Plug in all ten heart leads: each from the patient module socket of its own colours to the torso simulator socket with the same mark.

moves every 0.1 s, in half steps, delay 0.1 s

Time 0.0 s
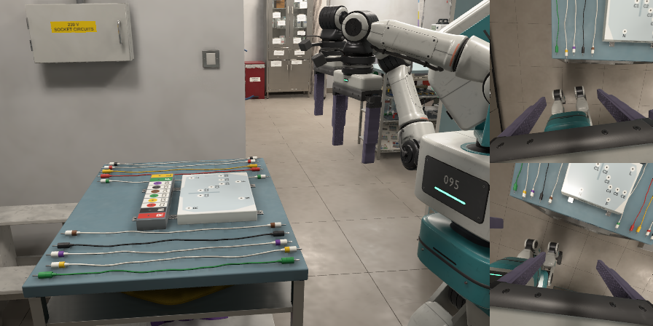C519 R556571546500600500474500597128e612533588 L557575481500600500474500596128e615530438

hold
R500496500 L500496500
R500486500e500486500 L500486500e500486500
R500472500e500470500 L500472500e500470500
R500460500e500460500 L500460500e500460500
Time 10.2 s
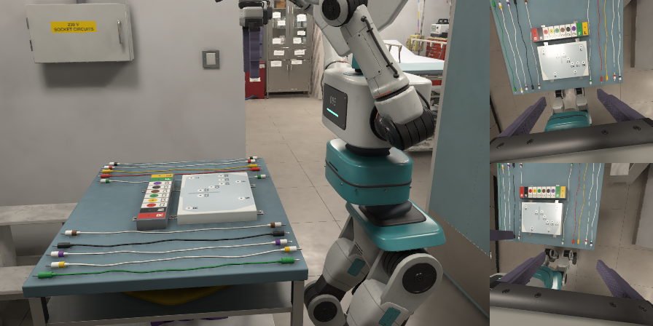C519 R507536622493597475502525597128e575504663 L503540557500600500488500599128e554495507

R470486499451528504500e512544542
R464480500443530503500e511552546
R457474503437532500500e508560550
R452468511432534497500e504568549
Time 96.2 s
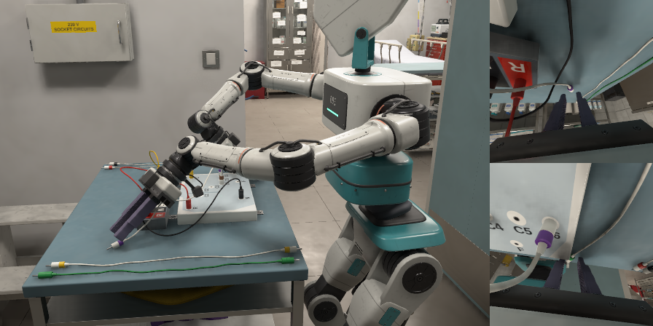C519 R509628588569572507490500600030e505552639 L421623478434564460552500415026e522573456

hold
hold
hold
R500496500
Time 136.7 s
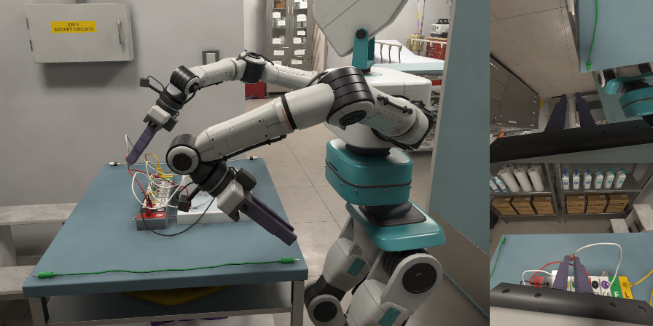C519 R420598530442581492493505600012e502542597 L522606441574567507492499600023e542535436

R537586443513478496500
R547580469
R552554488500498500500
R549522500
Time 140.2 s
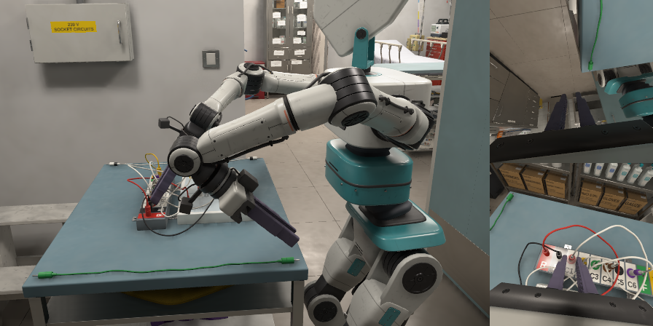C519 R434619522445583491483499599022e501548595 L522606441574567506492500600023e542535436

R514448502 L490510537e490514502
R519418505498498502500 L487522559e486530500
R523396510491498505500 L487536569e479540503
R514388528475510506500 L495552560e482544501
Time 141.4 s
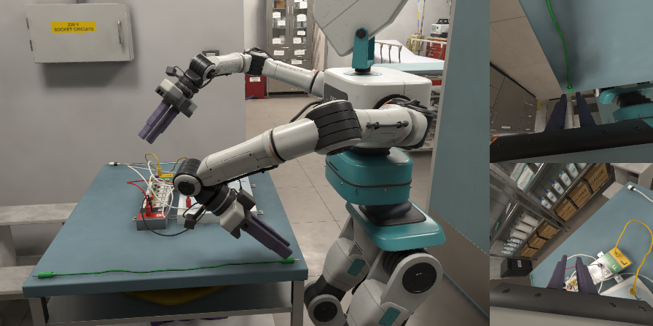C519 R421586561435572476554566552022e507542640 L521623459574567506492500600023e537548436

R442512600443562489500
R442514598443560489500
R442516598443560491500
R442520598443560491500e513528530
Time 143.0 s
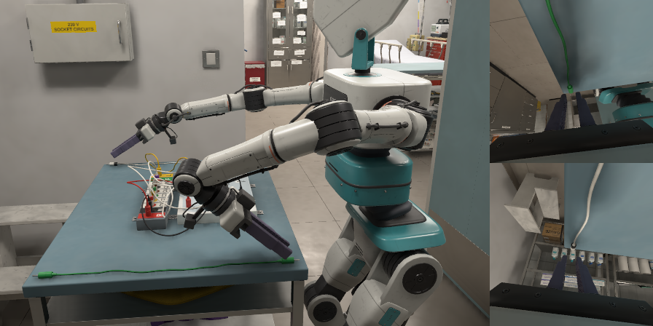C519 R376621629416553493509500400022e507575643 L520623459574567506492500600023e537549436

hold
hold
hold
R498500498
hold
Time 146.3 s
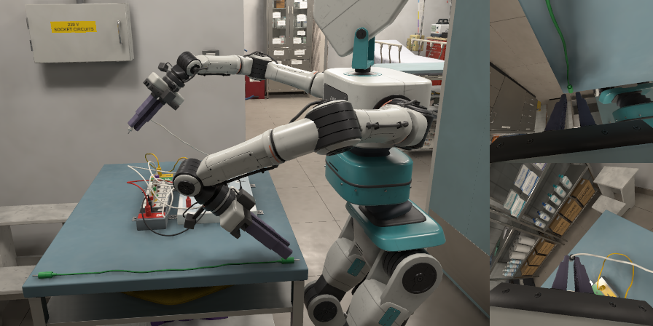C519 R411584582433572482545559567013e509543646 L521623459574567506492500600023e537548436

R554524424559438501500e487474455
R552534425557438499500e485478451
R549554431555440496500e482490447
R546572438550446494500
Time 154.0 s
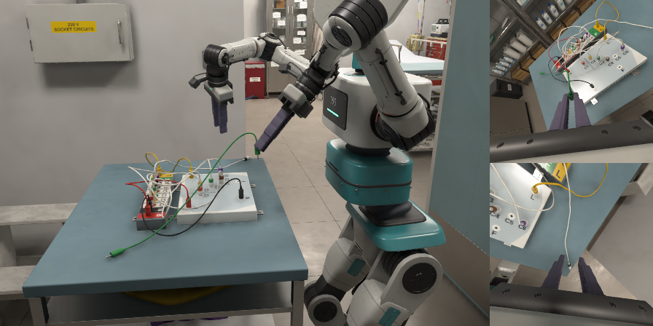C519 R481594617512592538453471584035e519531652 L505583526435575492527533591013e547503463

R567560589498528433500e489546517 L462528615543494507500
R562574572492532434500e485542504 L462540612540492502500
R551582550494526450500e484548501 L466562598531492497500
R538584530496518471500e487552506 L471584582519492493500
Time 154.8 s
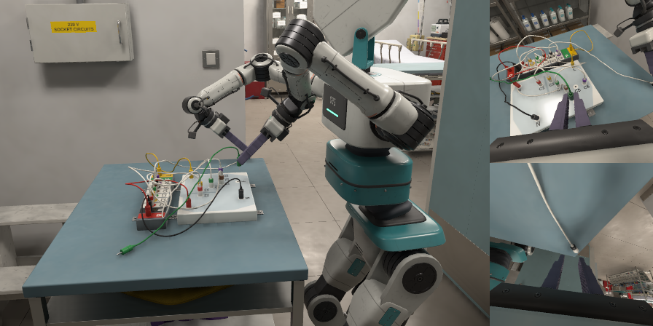C519 R500622638569569522469500595035e515547655 L493610563434574512518500598013e526519493

L495526503
hold
hold
hold
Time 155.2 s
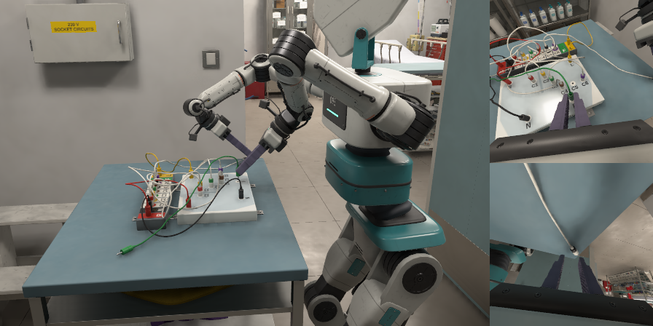C519 R500623638569569522469500595035e515547656 L493614564434574512518499598013e525521495

L500500500
hold
hold
hold
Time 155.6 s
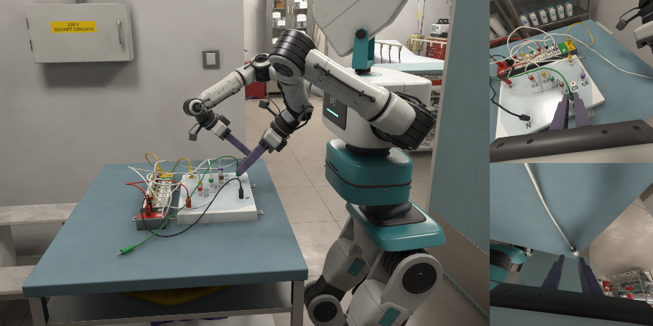C519 R500622638569569522469500595035e515547656 L493614564434574512518499598013e525521495

hold
hold
hold
hold
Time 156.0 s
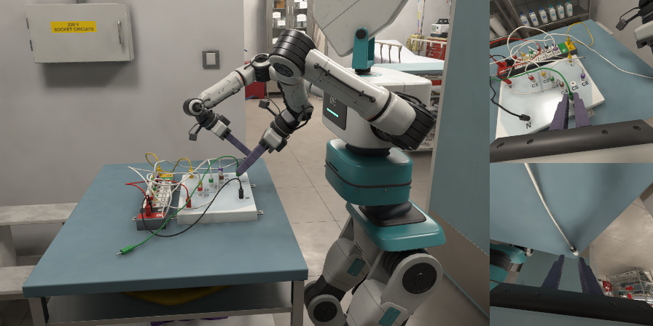C519 R500622638569569522469500595035e515547656 L493614564434574512518499598013e525521495

hold
hold
R500508500 L500502500
R500518502 L498504502502500502500
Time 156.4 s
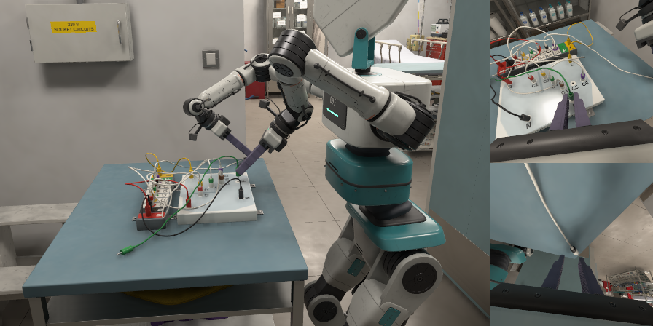C519 R500623638569569522469500595035e515547655 L493614564434574512518499598013e525521495

R500522502 L498508502
R498520500 L500510500
R500516498 L500510500
R500510500500498502465 L500512500
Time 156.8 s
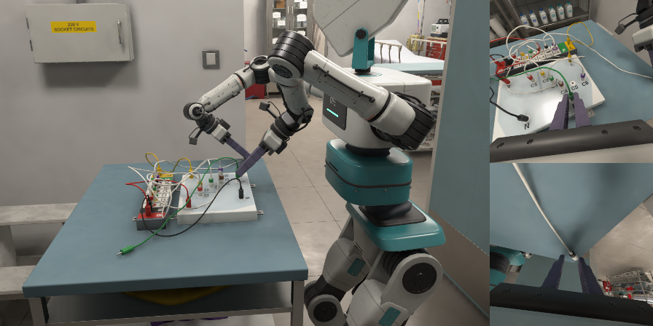C519 R500627639569569522469500595035e514550655 L492616564433574513518499598013e524523496

L502518500
L502524498
L504528499
L504532499
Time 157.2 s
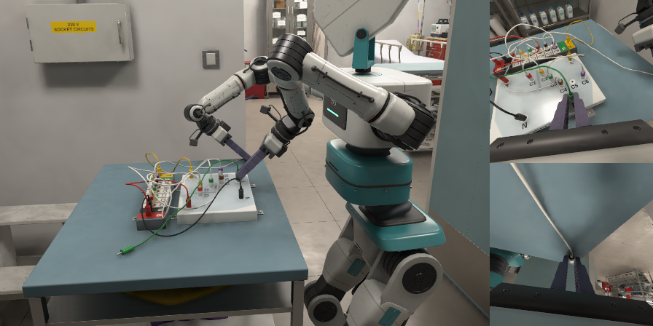C519 R500628639568570523468499595012e514550655 L493618564432572513518499598013e523524497

L504530499
L504522499
R498502500 L502510498
L500498500
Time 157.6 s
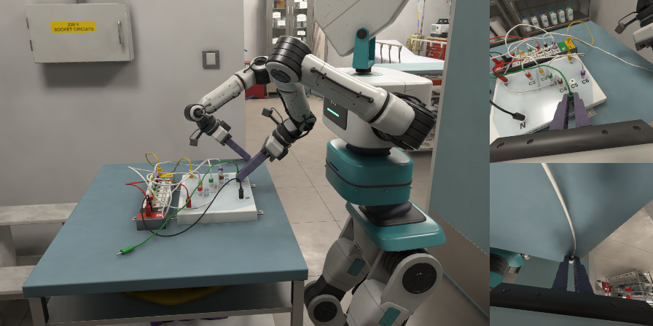C519 R500628639568570523468499595012e514550655 L492619564431571513518499598013e523525498

L500496500
hold
hold
L500498500500500502510
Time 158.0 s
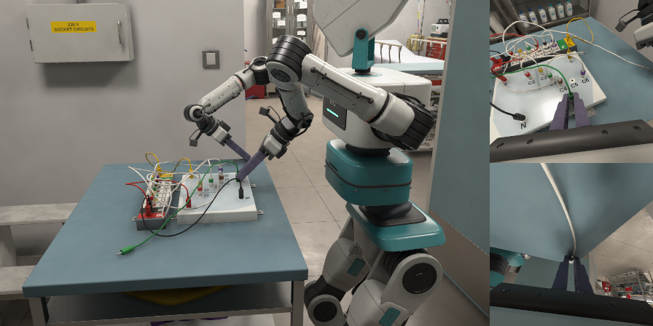C519 R500628639568569523468500595012e514550655 L492619564434574513518499598013e523525497

L500500500
L500500500500500500500
hold
hold
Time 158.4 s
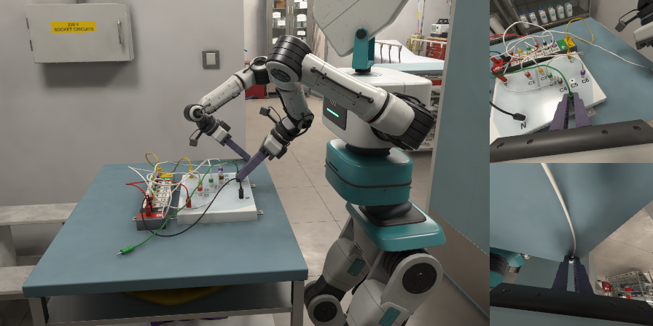C519 R500628639568569523468499595012e514550655 L492619564433574513518499598023e523525497

L502496500
L506476499
L515448496
L523420495504500503500
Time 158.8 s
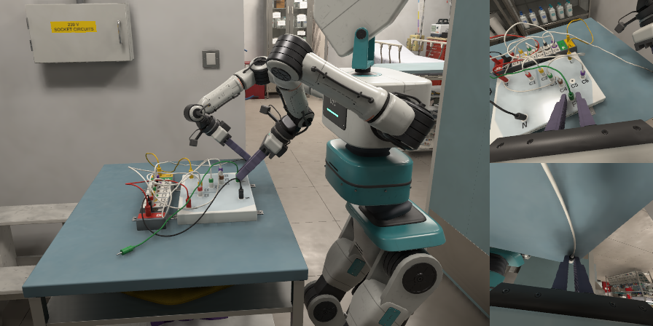C519 R500628639568569523468500595012e514550655 L494615564433574513518499598023e525521495

R500498500 L526400492512498504500
R500476500501494504500 L520394479532486505500
R501450496504486511500 L506398464550470506500
R500424488518476529500e527434510 L482424447556452503500e523492417
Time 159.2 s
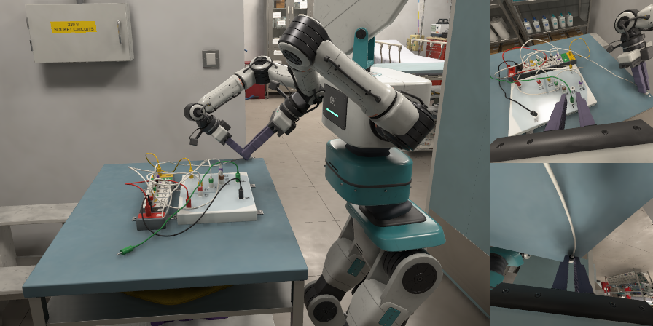C519 R499624639565571526465498594012e516546657 L498593560430568520511482598023e532513478

R499410480529468547500e532416503 L460454433555440496503
R495412465529466559500 L446478429552434492500
R490420450522466566500 L442496428550432490500
R487430439513470573500 L440504430550432492500
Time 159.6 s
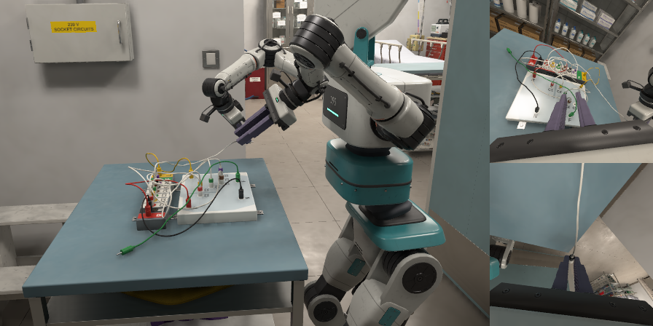C519 R499605632525582552452464580012e523528656 L489584546424564514468445577023e533517465

R485440429500474577500e533440485 L440504430549432496500
R480450418486480577500e530448487 L440504430549432498500
R475458411474488573500e523460485 L442504430549432500500
R471470400461496569500e511472481 L442504432550432504500
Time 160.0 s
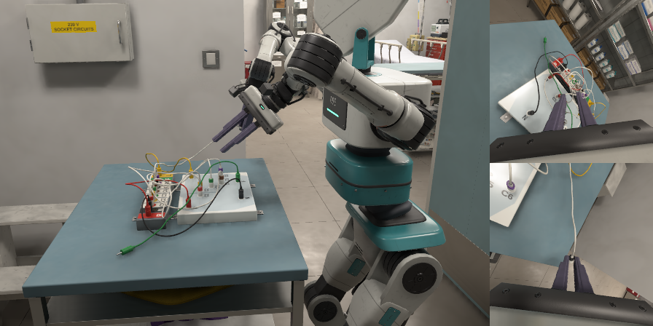C519 R495592616465580549468440574012e530517653 L476585530424564498437426525026e531524458

R466480391450504561500e496482473 L442504432550432506500
R463498385442512548500e474492459 L442504432549432508500
R461520385438518537500e456504445 L442506432549432510500
R460544391439526525500e441520434 L442508432546432513500
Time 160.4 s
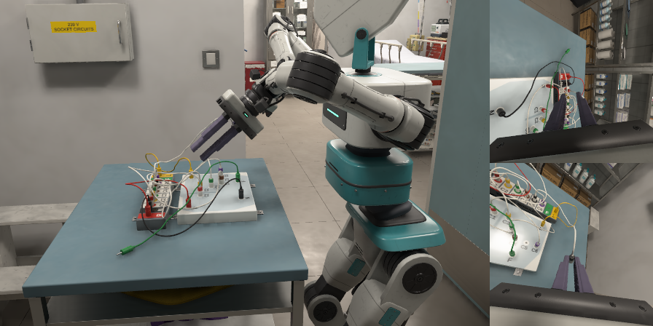C519 R487589591434571524495465593012e524514643 L463586515426565483444426463026e530531454

R463566401443528515500e434538429 L444510432546432515500
R470582420461522504500e436546427 L444512432546432517500
R480586444480516497500 L446516433546430517500
R487572468 L445524437543430521500
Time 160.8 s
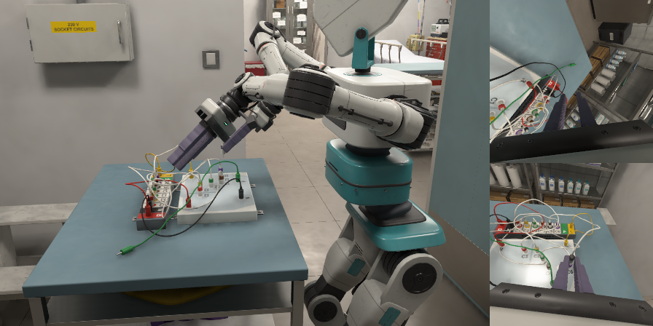C519 R480604572430571512515498599012e511522626 L450589499432566468484444419026e527539453

R492552485498502498500 L447530437541432523500
R497528493 L449536439541432525500
R500510498 L452544444538430526500
L456560447534430526500
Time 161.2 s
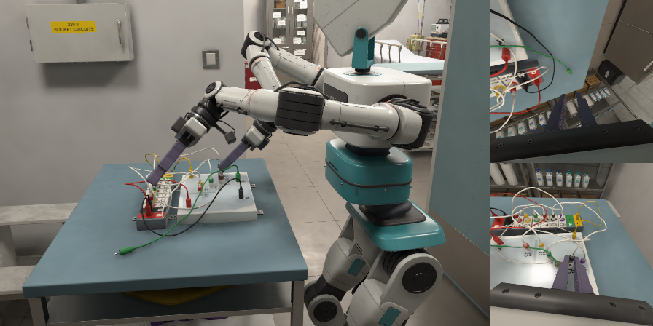C519 R479613568431572512518500598012e508527622 L439596485442568455539475411026e522548456

L459572451530434525500e476546537
L466586458520448517500
L473590467509464509500
L481578479501482504500
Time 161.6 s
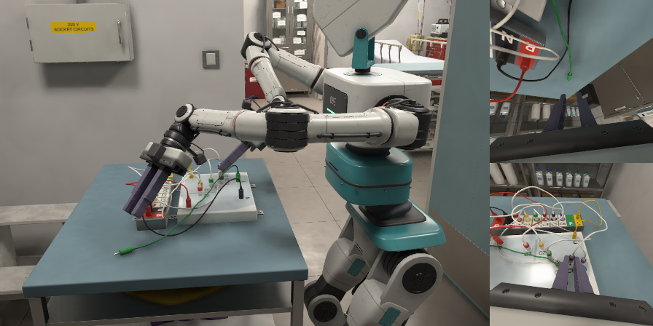C519 R479613568432572512518500598012e508527622 L431614474455570444577498436026e517560465

L489554490
L496526497
hold
hold
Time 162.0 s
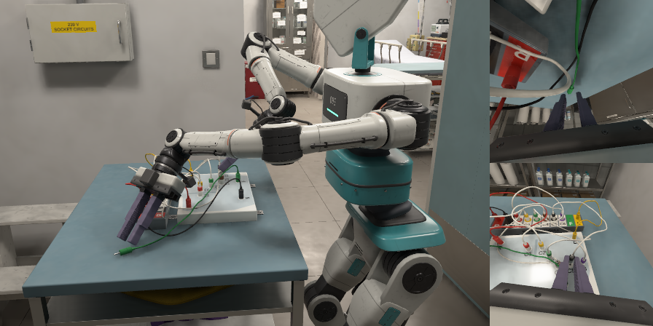C519 R479613568432572512518500598012e508527622 L429623472457569442580499440026e517564467

L498500500
hold
R502502500502500500500 L498500500500508500500
R504506501504500503500 L498500498500522502500
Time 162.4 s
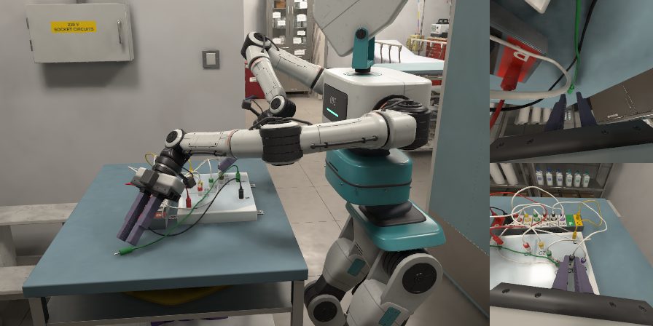C519 R479613568432572512518500598012e508527622 L428624472456569442579499439026e517564466

R504510499503500505500 L499498496497530504500
R502512498 L499500496497532504500
R502512502 L498504498500524502500
R500512502 L500512500500512500500
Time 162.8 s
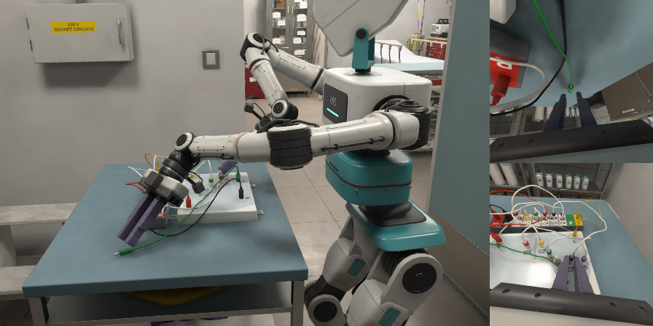C519 R480615568430570514518498598012e507528619 L428624471443567452565500424026e522563454

R500516500 L500518500
R502522500 L500520500
R506528501 L500518500
R508532499 L500512500
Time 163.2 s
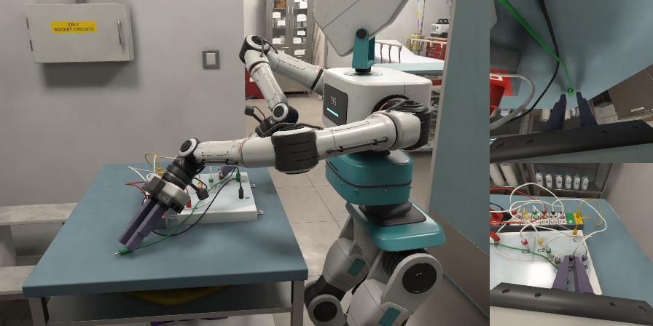C519 R479617568429569514518499598013e506530617 L428627471442567454562500422026e522565454

R508534501 L498508500
hold
hold
L500500500500500500474
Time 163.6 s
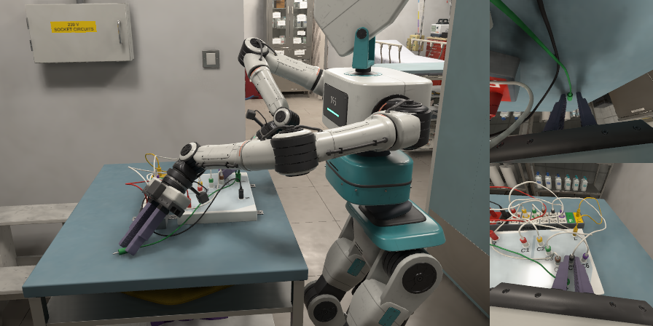C519 R479619568428568514518499598013e505531616 L428628471442567454562500422026e522565454

hold
L498500500
hold
hold
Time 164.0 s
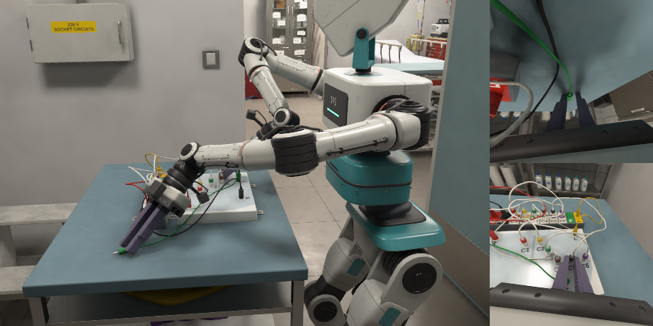C519 R479619568428568514518499598012e505531616 L428628471442567454562500422013e522565454

hold
R506520501
R504508501
R502496500
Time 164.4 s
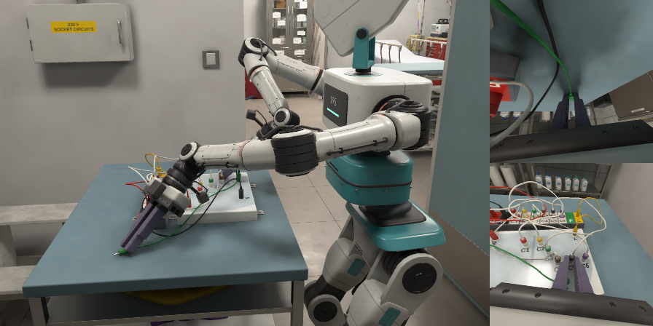C519 R479619568428568514518499598012e505531617 L428628471442567454562500422012e522565454

R502494500
hold
hold
hold
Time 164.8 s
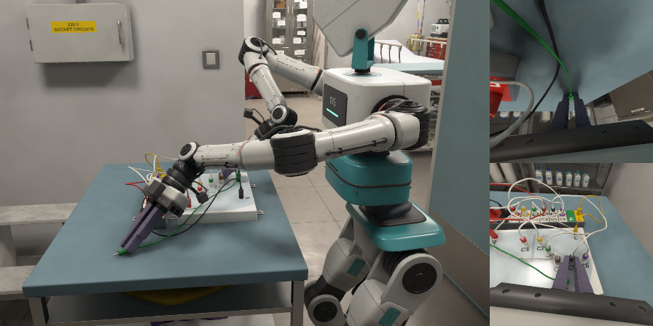C519 R479619568431571513518499598012e506530619 L428628471442567454562500422012e522565454

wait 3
R502506500
R502514500
R502516500
R502516502501500496510
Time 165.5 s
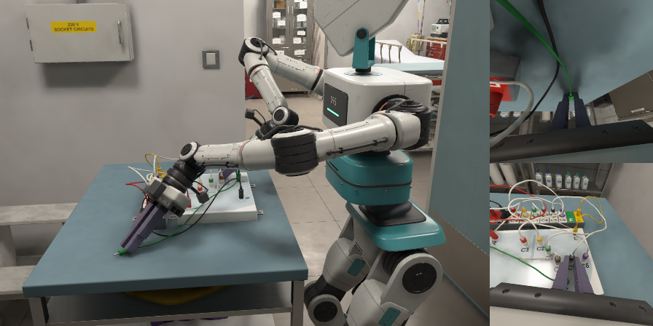C519 R479619568429569514518499598012e505531617 L428628471442567454562500422012e522565454

R502508502501500496506
R502502500501500496510
R502500500
hold
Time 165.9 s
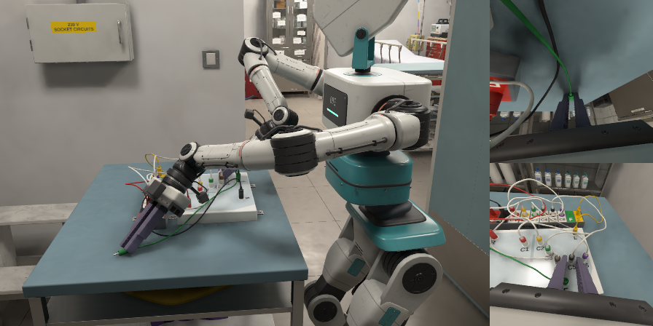C519 R480619568430570514518498598019e505531618 L428628471442567454562500422012e522565454

hold
R502496500 L500496500
R506476499 L500476500
R512452498500498500500 L500450500498504502500
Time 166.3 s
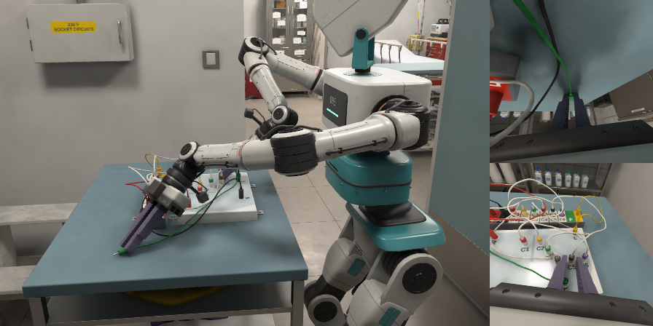C519 R480617568430570514518498598022e506529618 L428626471442567454562500422012e522564454

R523426495500496502500 L503426505490520498500
R529408496500494502500e538440526 L505410509481536491500
R530396503511480496500 L505410519470550483500
R525394520524468488500 L505420531461560480500e516440486
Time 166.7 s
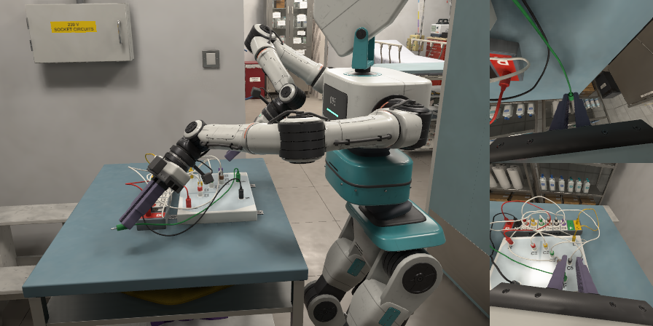C519 R486597568430570510510495599022e514517626 L429608473435565460540485410012e526554448

R507420558533474473500 L507434544455564479500e515444492
R489454593537488459537 L508444554455564479500e510452502
R477488610531498442500 L507456562453564478500
R470510617519506430500 L506464566452564480500
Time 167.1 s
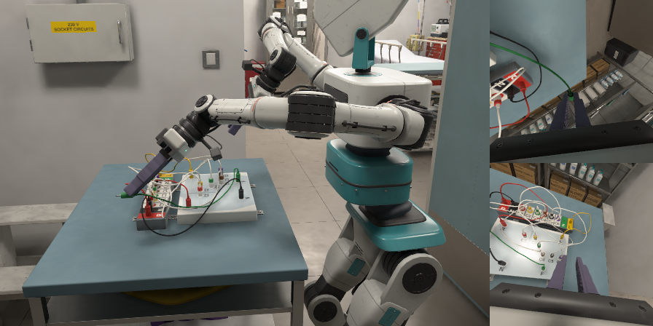C519 R485586585452585521492472596026e523517645 L431595485429564472489450414012e528543448

R465518618501510429500 L505470570452564482500
R468518616484510435500 L507470572452564484500
R471516607472508449500 L507470574451566488500
R474514591469508465500e522546552 L505472574449566490500
